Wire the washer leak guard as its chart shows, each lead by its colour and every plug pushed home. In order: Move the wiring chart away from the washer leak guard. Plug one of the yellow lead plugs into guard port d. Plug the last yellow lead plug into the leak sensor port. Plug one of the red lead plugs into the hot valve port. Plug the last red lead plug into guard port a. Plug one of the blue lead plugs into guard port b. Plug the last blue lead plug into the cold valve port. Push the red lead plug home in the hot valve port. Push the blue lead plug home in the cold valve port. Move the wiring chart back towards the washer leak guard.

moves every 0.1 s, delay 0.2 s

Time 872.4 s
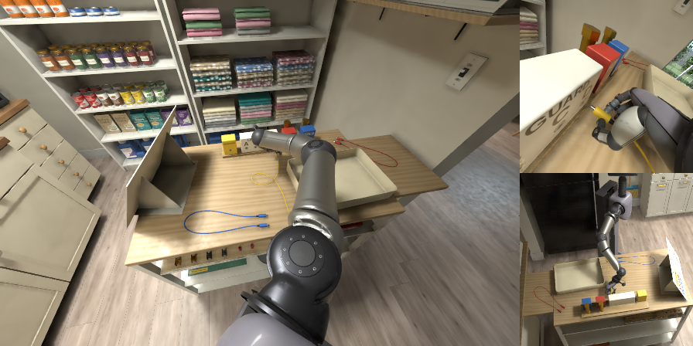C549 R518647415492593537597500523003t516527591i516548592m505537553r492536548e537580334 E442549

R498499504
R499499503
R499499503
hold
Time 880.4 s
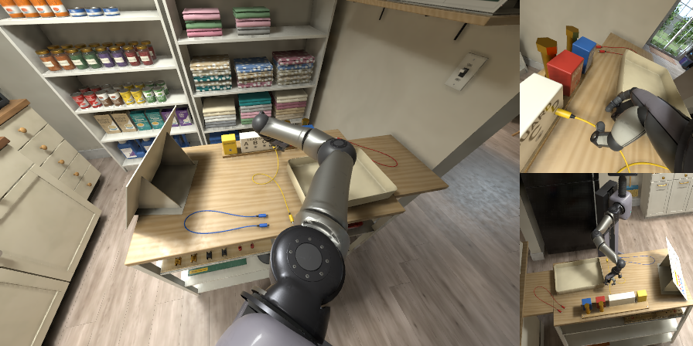C549 R519630402487591538598518490012t514522591i514557591m505536563r492534555e548576329 E442549

R502488470498522510500
R502489471498522509500
R503490471498522509500
R502490471499522508500
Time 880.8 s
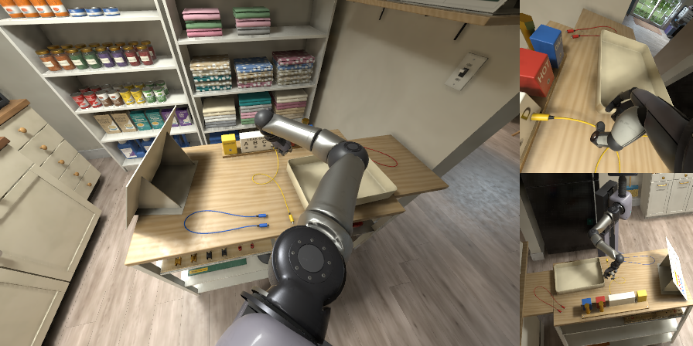C549 R520627393486590541591528468012t514522591i514557591m505536563r492534555e552576327 E442549

R502491471499522508500
R502492471498523507500
R502493471498523507500
R502494472498523507500
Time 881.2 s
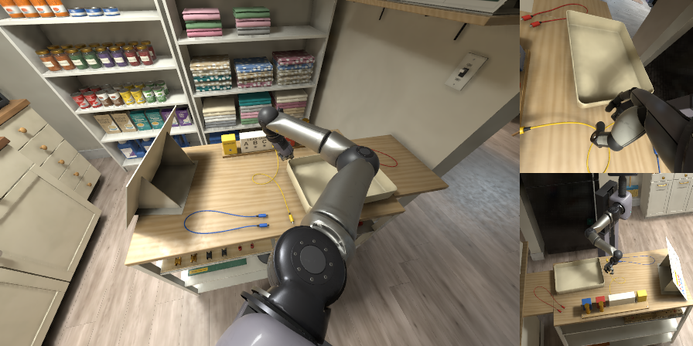C549 R521623383489589543575536445012t514522591i514557591m505536563r492534555e557577323 E442549

R502495472498522506500e512501490
R502496473498522506500e512501489
R501496473498522505500e512500489
R501497474498523505500
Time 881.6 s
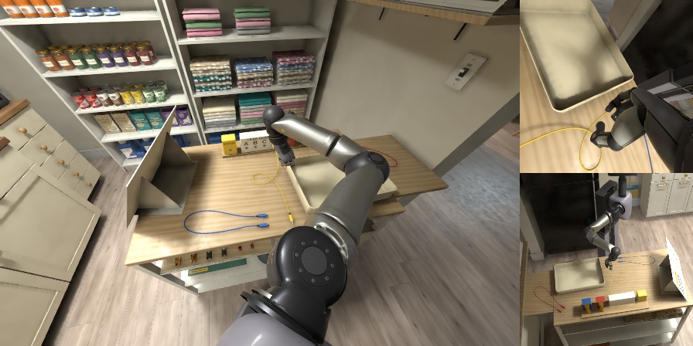C549 R522621373493590544554540426012t514522591i514557591m505536563r492534555e561578320 E442549

R501498474497523504500
R501499475497523504500e511497489
R501501475497523503500e510496489
R501501476497523503500e509498489
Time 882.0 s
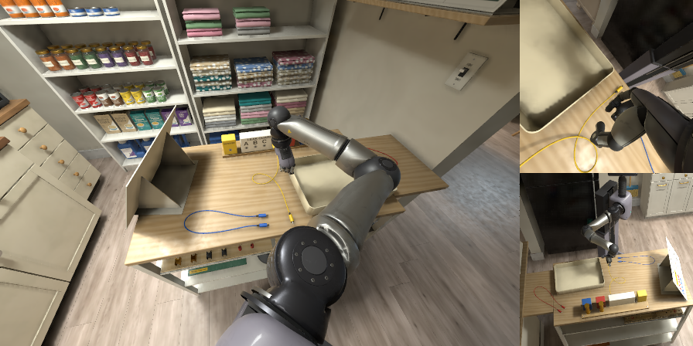C549 R523620364500591542528541413012t514522591i514557591m505536563r492534555e566578316 E442549

R501502478496523502500e509500490
R500502479496523502500
R500504480495523501500
R500503480495523501500
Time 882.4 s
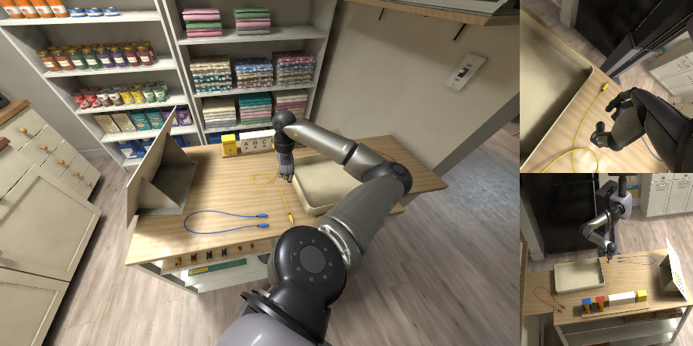C549 R524621356509592538501538407012t514522591i514557591m505536563r492534555e569577312 E442549

R500505481495523500500
R500505482494523500500
R500506483494523499500
R500507484494522499500
